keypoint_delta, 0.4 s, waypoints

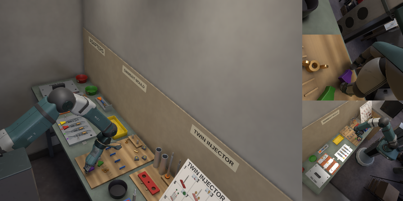R -198 1039 837, -21 97 11, -48 0 -88, 22, tips 15 21 124, 15 73 125, 6 43 74. Base. Camera 1069, 7 57 82, 99 -12 0

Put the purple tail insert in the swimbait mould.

R500500500496500492504500507t500506500i500493500m500500499 B500500500
